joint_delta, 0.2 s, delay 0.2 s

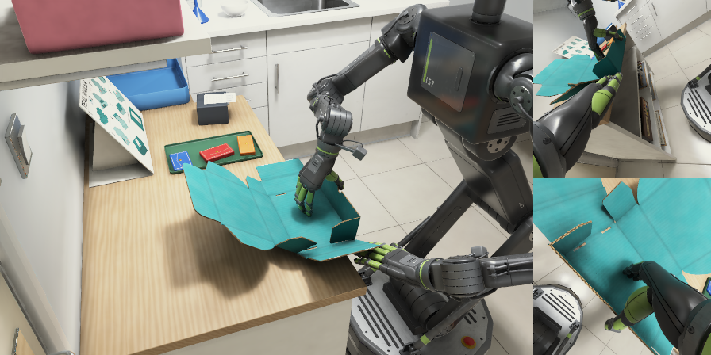R joints 45 19 -66 108 35 -99 57, 385 -18 837, -33 -10 -94, 92 21 -34, 96, tips 15 -9 123, 21 106 124, 4 107 125, -13 107 122, -28 104 102. L joints -9 53 -7 104 97 -62 -72, 341 266 793, 7 -22 -97, -29 93 -23, 28, tips 55 -104 74, 27 -143 97, 4 -152 104, -18 -145 97, -40 -123 85. Torso joints 436. Base. Camera 802 831 1589, -23 -78 -59, -95 31 -3

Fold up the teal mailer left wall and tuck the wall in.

R495498501481522499490491t500502501i500500500m501495502r500500500l500500500 L734475358480452341538501t500500500i500499499m499498498r499500500l500500500 B500500500
